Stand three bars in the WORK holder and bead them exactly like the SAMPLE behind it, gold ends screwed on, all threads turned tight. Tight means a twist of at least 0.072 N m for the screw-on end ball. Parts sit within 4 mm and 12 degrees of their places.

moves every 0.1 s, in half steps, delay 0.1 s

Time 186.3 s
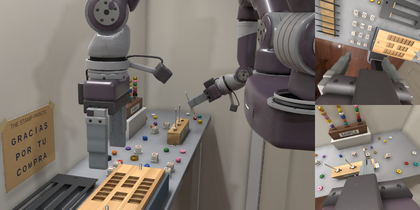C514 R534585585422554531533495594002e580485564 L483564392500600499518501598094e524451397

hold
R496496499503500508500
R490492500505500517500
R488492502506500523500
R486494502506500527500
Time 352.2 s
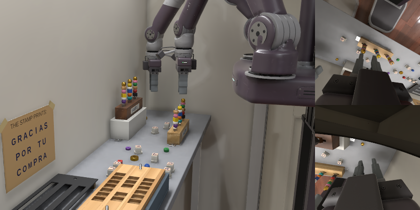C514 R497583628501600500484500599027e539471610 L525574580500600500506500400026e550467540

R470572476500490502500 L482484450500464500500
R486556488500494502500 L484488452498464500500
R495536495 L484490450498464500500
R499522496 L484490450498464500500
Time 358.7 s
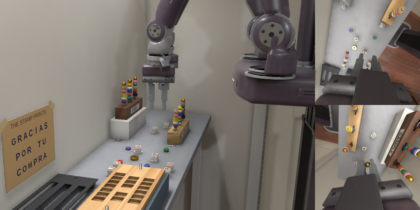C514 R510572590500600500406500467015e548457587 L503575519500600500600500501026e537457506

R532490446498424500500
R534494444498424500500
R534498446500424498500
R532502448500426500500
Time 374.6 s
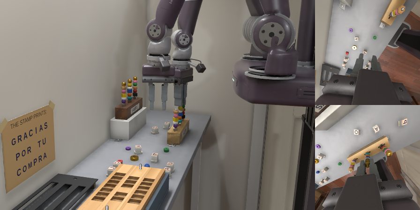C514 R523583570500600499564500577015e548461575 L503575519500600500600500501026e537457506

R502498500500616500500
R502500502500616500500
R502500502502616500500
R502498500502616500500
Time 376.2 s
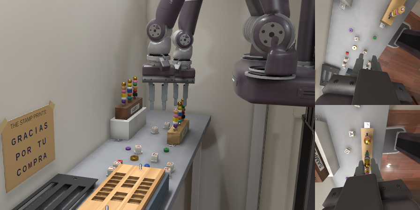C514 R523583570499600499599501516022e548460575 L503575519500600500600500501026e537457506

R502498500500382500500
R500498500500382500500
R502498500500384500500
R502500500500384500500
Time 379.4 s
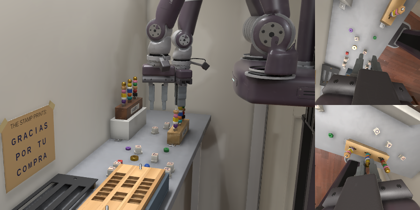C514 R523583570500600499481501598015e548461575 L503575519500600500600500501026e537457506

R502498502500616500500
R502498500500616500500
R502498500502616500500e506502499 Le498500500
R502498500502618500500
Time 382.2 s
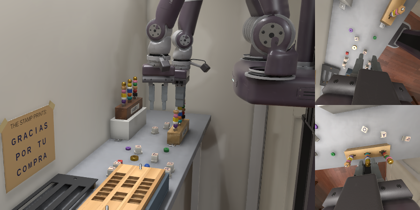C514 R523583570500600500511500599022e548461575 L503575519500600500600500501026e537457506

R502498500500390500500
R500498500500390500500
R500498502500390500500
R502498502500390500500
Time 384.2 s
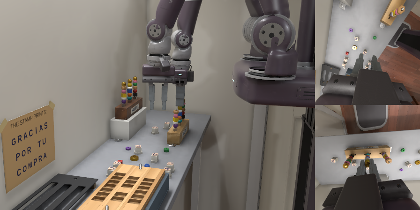C514 R523583570501600500481500402015e548461575 L503575519500600500600500501026e537457506

R502500500500604502500
R502498500500604502500
R502498500502604500500
R502498500502604500500
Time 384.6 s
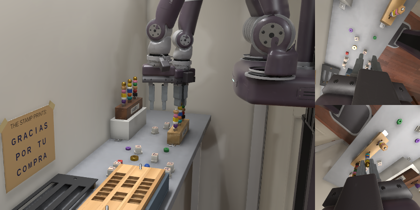C514 R523583570499600500417500444015e548461575 L503575519500600500600500501026e537457506

R502498500500604500500
R502498500500604500500
R502498500500604500500
R502498500500604500500
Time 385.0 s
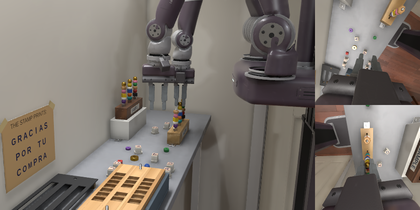C514 R523583570500600500405500530015e548461574 L503575519500600500600500501026e537457506

R502498500500606500500
R502498500502606500500
R504500501502604500500
R502500500500604500500
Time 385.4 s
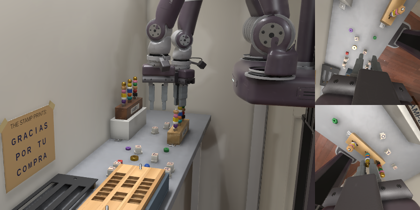C514 R523583570500600501447499585015e548461574 L503575519500600500600500501026e537457506

R502498500500604500500
R502498500500604500500
R502498500500606500500
R502498500500602500500
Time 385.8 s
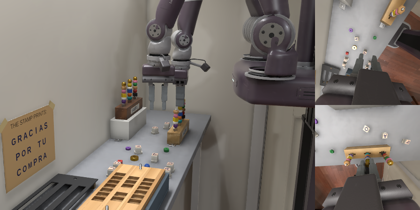C514 R523583570501600500523500597015e548461574 L503575519500600500600500501026e537457506

R502498502500584500500
R502498502500564500500
R502498500502556500500
R502498500502554500500
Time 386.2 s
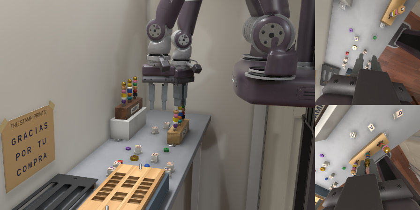C514 R523583570501600499574500567015e548461575 L503575519500600500600500501026e537457506

R502498500500554502500
R502498502500556502500
R502498502500556500500
R502498500500554500500
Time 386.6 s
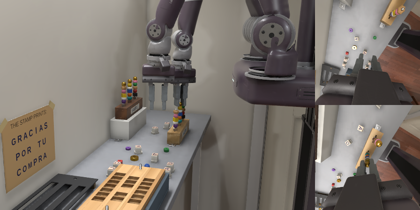C514 R523583570500600499595500530015e548461575 L503575519500600500600500501026e537457506

R502498500502554500500
R502500500502552500500
R502500500500540500500
R504498499500526500500
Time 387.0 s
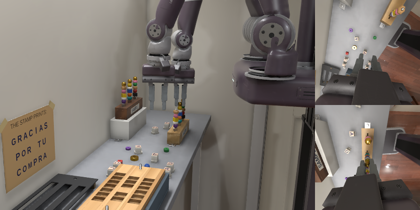C514 R523583570500600500600500491015e548461575 L503575519500600500600500501026e537457506

R504498499500520500500
R502498500500518500500
R502498500500518500500
R502498500500520500500
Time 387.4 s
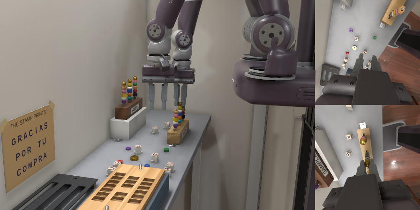C514 R523583570500600500597500476015e548461575 L503575519500600500600500501026e537457506

R502498500500520500500
R502498500500518500500
R502500500500518500500
R502500500500518500500
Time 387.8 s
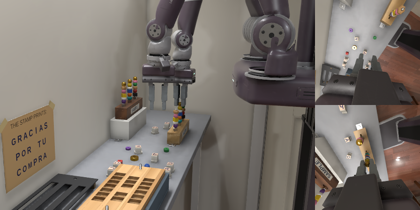C514 R523583570500600500593500463015e548461575 L503575519500600500600500501026e537457506

R502498500500496500500
hold
hold
hold
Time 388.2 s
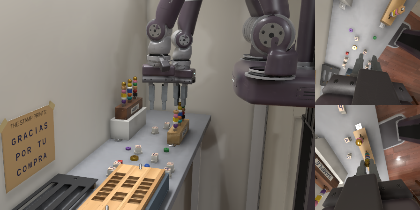C514 R523583570500600500593500463014e548461575 L503575519500600500600500501026e537457506

hold
R502498500500500500512
hold
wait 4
R502482500
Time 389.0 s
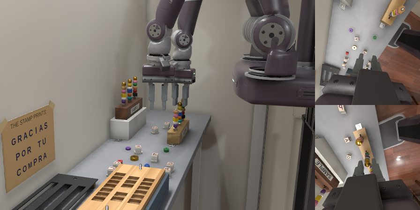C514 R523583570500600500593500463026e548461575 L503575519500600500600500501026e537457506

R503464504
R502454524500496500500
R501452548500494500500
R501460573500492500500
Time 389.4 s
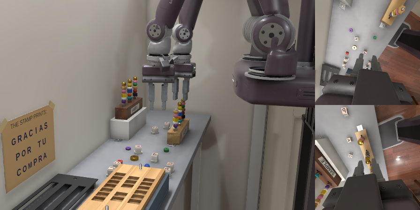C514 R523577572500600500593500464026e552456577 L503575519500600500600500501026e537457506

R502472591500490500500
R501484599502488500500
R501490601502488500500
R502494603502490500500
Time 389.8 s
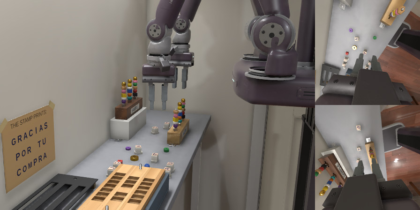C514 R523570591500600499596500471026e557452587 L503575519500600500600500501026e537457506

R504500603502490500500
R503506599502488502500
R502510591502490500500
R501514571502492500500
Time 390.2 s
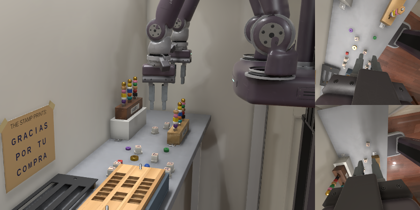C514 R523570613499600499598500479026e557454599 L503575519500600500600500501026e537457506

R502514550
R503512530504496499500
R502510514
R501508506
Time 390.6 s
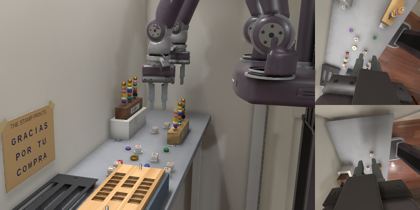C514 R523573625500600499599500483026e555457606 L503575519500600500600500501026e537457506

R500504502
R502502500
hold
hold
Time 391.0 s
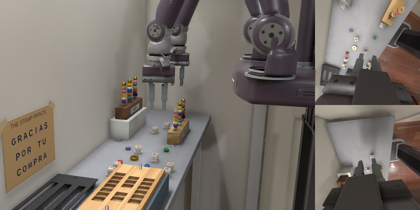C514 R523575626500600500599500484026e554458607 L503575519500600500600500501026e537457506

hold
hold
B500501500
B500507500
B501520500
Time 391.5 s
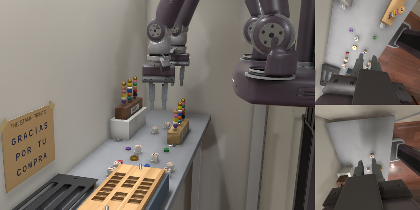C514 R523575625500600500599500484026e554458606 L503575518500600500600500501026e537457505

B502534500
B503545500
B504553501
B504559501
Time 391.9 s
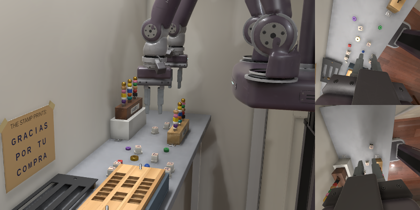C514 R519575610500600500599500484026e551458594 L499575503500600500600500501026e533457493

B503560500
B503557500
B503550500
B503541500
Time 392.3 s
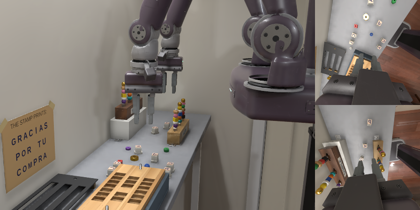C514 R513575584500600500599500484026e545458569 L493575477500600500600500501026e527457468

B502529500
B501516500
hold
hold
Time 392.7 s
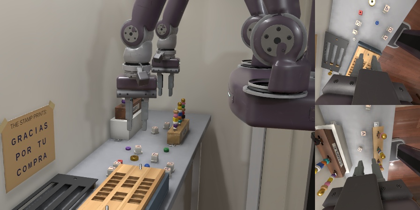C514 R510575573500600501599500484026e541458556 L490575466500600500600500501026e524457455

hold
hold
hold
R498494510 L492500485500486500500
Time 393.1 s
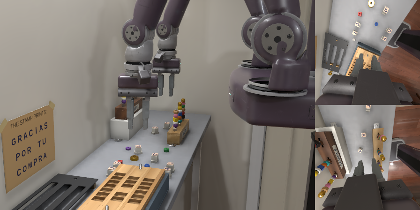C514 R510575575500600500599500484026e541458556 L491575468500600500600500501026e524457455

R493492533 L482500476500470500500
R487488559 L470502464500452500500
R482486578 L460504452500438500500
R479486586 L457506446500432500500
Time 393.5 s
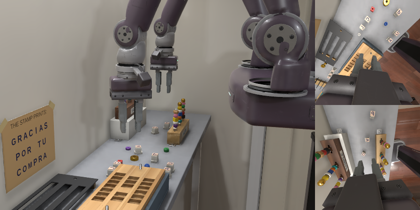C514 R508573584500600500599500484026e541459559 L485575461500600500596500528026e521458452

R479488588 L457506444500430500500
R481494586 L457506444498430500500
R484500577 L455506444498430500500
R488504556 L455508446498430502500
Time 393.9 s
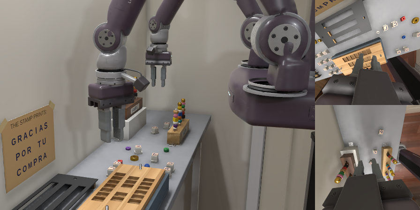C514 R503571603500600499599499484026e540464569 L476577449501600500568499573026e515462445

R491508536 L457508446498430502500
R495508519 L457508444500430500500
R499508508 L455510442500430500500
R500506502 L455512444498432500500
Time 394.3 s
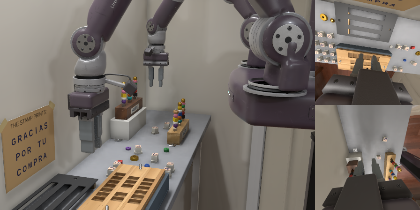C514 R501573611500600500599500484026e538469574 L466579437500600501521499598026e509466439

R500502500 L457514446498432500500
R502500500 L455514446500430502500
L455516444500430502500
L457518444498432500500
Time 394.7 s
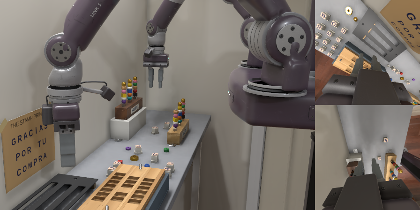C514 R501575611500600500599500484026e538470575 L455583425500600500468500595026e503473432

L457520446498432500500
L455524446500430500500
L455528446500430502500
L458536448498434502500
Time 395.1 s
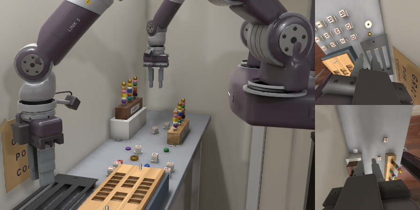C514 R501574611500600500599500484026e538470575 L444589412501600500420500560026e496486423

L462542453498438500500
L470542464500454500500
L482538476500472502500
L490528489498484502500
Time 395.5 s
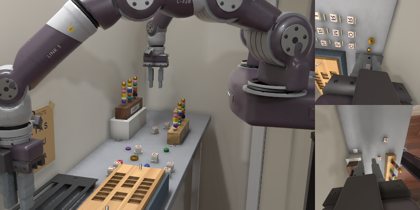C514 R501574611500600500599500484026e538470575 L438597404501600500405501530026e492497419

L497518496
L500510500498498502500
L500506500
hold
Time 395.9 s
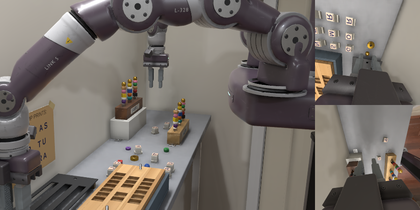C514 R501574611500600500599500484026e538470575 L437601403500600499403500525026e491502418

hold
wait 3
L504498501
hold
hold
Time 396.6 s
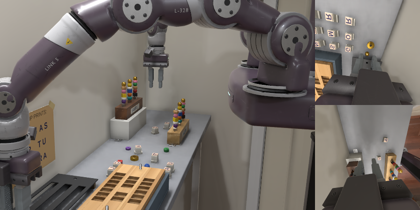C514 R501574611500600500599500484026e538470575 L437601403500600499403500525026e491502418

hold
L503506504502500500500
L503516508
L503530508
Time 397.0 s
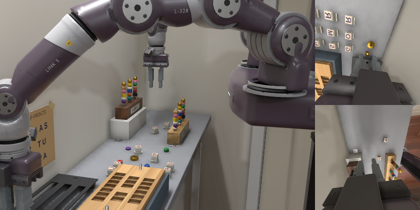C514 R501574611500600500599500484026e538470575 L437603404500600500403500525026e491503419

L503538504
L502534502
L502526500
L502516500
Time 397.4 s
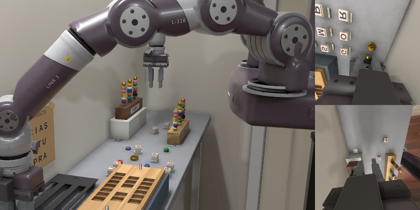C514 R501574611500600500599500484026e538470575 L438610405500600500403500525026e490508419

L502508500
hold
hold
L502498500500500500485
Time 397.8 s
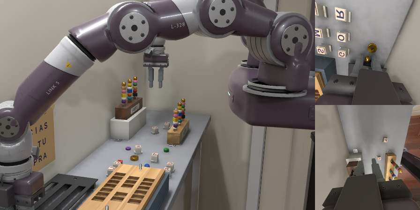C514 R501574611500600500599500484026e538470575 L437612405500600500403500525026e490511419

hold
hold
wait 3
L502476500
L505452505
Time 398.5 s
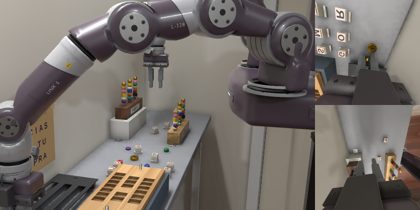C514 R501574611500600500599500484026e538470575 L438612405500600500403500525015e490509419

L518430526
L529420546
L538422565500498498500
L546436578502496498500
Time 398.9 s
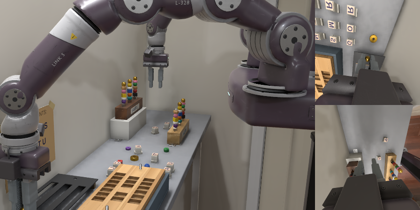C514 R501574611500600500599500484026e538470575 L440599410499600500403499525015e492496422

L550448585502496498500
L552456589502496498500
L553462591502496498500
L555466593502496498500
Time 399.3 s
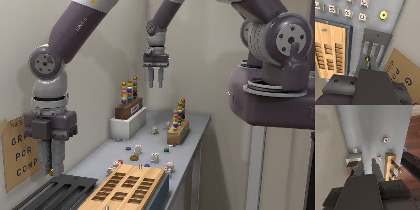C514 R501574611500600500599500484026e538470575 L450587428499600500403499522015e499479433

L555470593502496498500
L555474593502496500500
L555478595502496500500
L555480597500496498500
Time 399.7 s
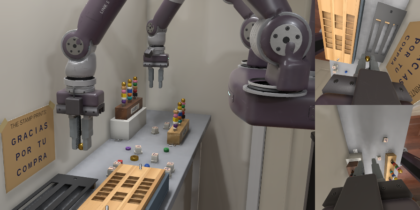C514 R501574611500600500599500484026e538470575 L461580449499600500402499519015e507469444

L555482597
L555482595502496498500
L557484594
L557486594502496500500
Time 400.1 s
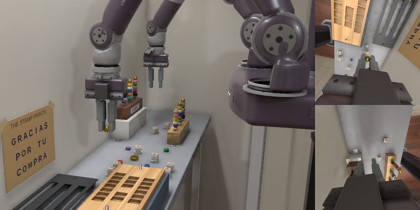C514 R501575611500600500599500484026e538470575 L473576470500600499401500517015e514464456

L557488596502496500500
L555488597502496498500
L555490597502496498500
L555492597502496500500
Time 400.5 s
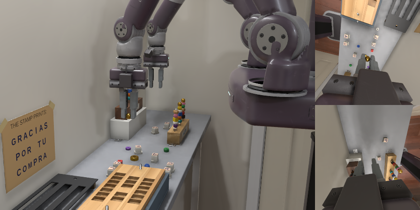C514 R501574611500600500599500484026e538470575 L485573491499600499401500514015e522462467

L555492597502496500500
L557492594502496498500
L557494594504496497500
L557496596
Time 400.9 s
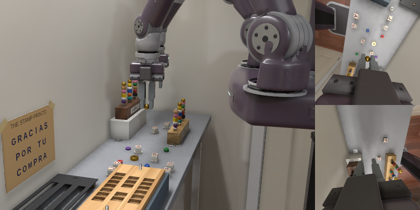C514 R501574611500600500599500484026e538470575 L496572512499600499401500511015e529463478

L557498596502496500500
L555500597502496500500
L555504597502496498500
L555504593502496498500
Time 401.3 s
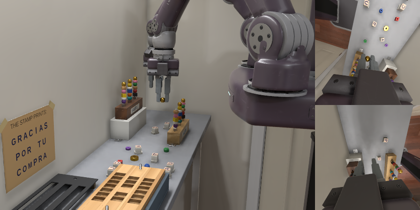C514 R501574611500600500599500484026e538470575 L509572536500600500400500508015e536470492

L546506576
L535508557502498500500
L524508537
L515506520
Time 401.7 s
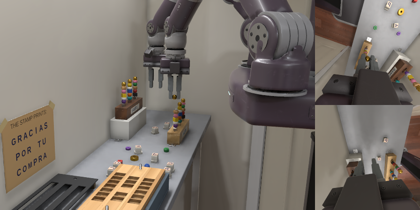C514 R501575611500600500599500484026e538470575 L517573551500600500400500506015e539475499

L507508509
L505508503
L502506500
L502504498
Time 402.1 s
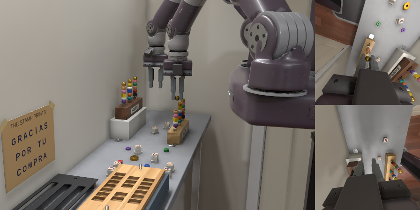C514 R501574611500600500599500484026e538470575 L519575554500600500400500506015e540478501

L502504498
hold
hold
hold
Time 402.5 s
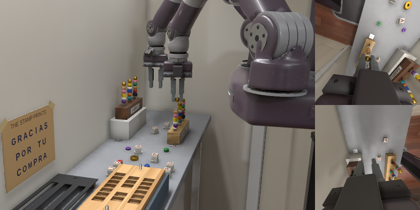C514 R501574611500600500599500484026e538470575 L519576554500600500400500506015e540478501

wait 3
L501498496
hold
L501498496
hold
hold
L498510498
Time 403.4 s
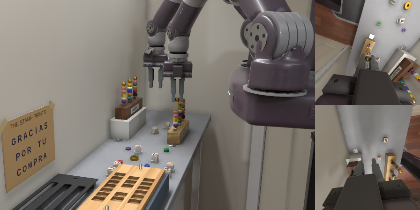C514 R501574611500600500599500484026e538470575 L519576554500600500400500506015e540478501

L496522501
L498526500
L500524498
L502518498
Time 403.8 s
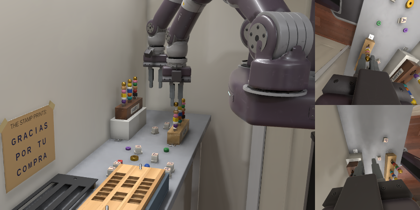C514 R501575611500600500599500484026e538470575 L518582554500600500400500506015e539482503

L502512498
hold
hold
hold
L502502498500548502500
